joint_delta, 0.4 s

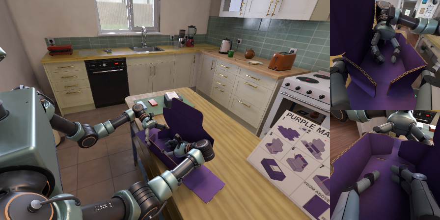R joints 40 -9 59 53 -104 -6, 557 38 872, -22 83 -51, 93 33 13, 23, tips 0 -20 145, 12 19 147, -12 21 147. L joints 25 11 77 85 -92 16, 562 94 898, 7 -96 -26, -99 -9 6, 126, tips 0 80 141, 12 -81 141, -12 -82 141. Torso joints 644. Base. Camera 193 -442 1473, 50 69 -52, 82 -58 3

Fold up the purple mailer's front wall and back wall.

R519481553452442565505t500500500i500501500m500507503 L502497500498498499499t500502500i500502502m500507503 B500500500
